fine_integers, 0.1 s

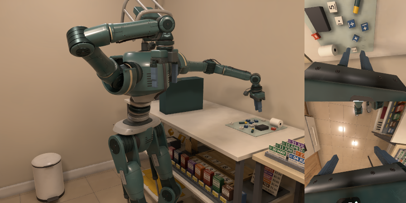R 342 -237 397, 0 0 -100, 0 100 0, 110. L 406 675 92, 12 14 -98, -73 68 1, 30. Base. Camera 928 -991 562, -63 73 -24, 76 65 -2
34226,-23688,39676,-4,31415,-3,11000,40597,67500,9222,-11891,27211,1249,3019,0,0,0

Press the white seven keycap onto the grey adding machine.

34253,-23678,39666,-4,31416,-1,11000,42755,70138,8707,-15036,25172,2022,3019,-20,8,1
